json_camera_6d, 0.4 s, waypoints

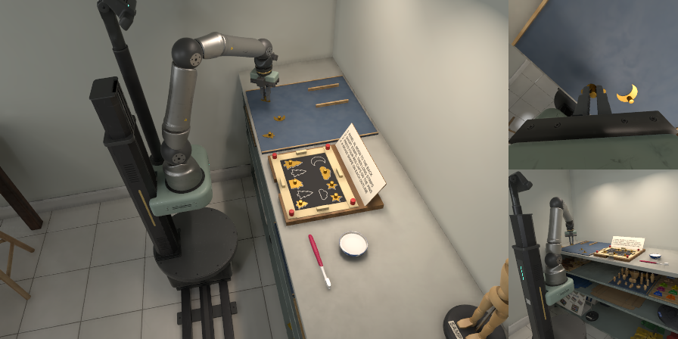R 50 -312 1631, 8 70 71, 89 27 -36, 11. Base. Camera 1010, -8 -70 -71
{"arm": {"position": [0.050, -0.312, 1.631], "rotation": [0.440, -0.664, 0.605, 0.895, 0.265, -0.359], "gripper": 0.011}, "base": [0.000, 0.000, 0.000]}

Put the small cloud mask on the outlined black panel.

{"arm": {"position": [0.097, -0.220, 1.533], "rotation": [0.637, -0.583, 0.503, 0.766, 0.411, -0.494], "gripper": 0.000}, "base": [0.000, 0.000, 0.000]}
